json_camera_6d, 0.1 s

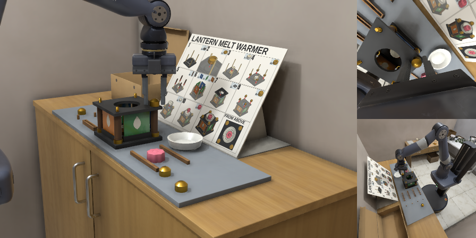R -64 -51 1181, -1 96 28, 100 -1 7, 34. Base. Camera 414, 1 -96 -29
{"arm": {"position": [-0.064, -0.051, 1.181], "rotation": [-0.067, -0.283, 0.957, 0.998, -0.010, 0.067], "gripper": 0.034}, "base": [0.000, 0.000, 0.000]}

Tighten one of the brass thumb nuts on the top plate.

{"arm": {"position": [-0.064, -0.050, 1.181], "rotation": [-0.214, -0.278, 0.937, 0.977, -0.051, 0.208], "gripper": 0.014}, "base": [0.000, 0.000, 0.000]}
